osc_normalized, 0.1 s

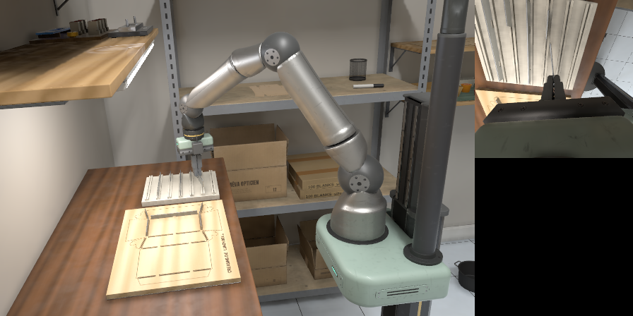R 466 -311 981, 0 0 -100, -98 -22 0, 2. Base. Camera 456 963 1515, -9 -93 -36, -99 12 -5

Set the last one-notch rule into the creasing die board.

[0.036, 0.127, 0.002, -0.001, 0.001, 0.177, 1.00, 0.000, 0.000, 0.000]
